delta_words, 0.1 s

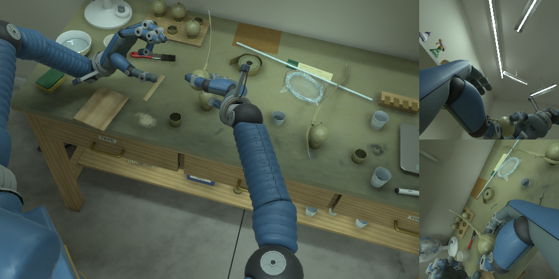R 37 971 939, -74 25 62, 62 62 49, 59, tips 27 30 198, 41 115 200, 11 115 200, -19 69 90. L -115 963 1022, 85 -11 -51, -16 87 -46, 103, tips 26 -10 198, 42 -139 200, 11 -139 200, -18 -65 107. Camera 1246, 5 80 59, 100 -7 0

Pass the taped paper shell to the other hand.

R left 20 up 18 near 4 ccw 2 tipleft 7 close 15t501511499i499494499m500495498r500500500 L right 41 up 8 near 20 tipaway 7 cw 5 tipright 1 open 1t500500500i500501500m500500500r500500500
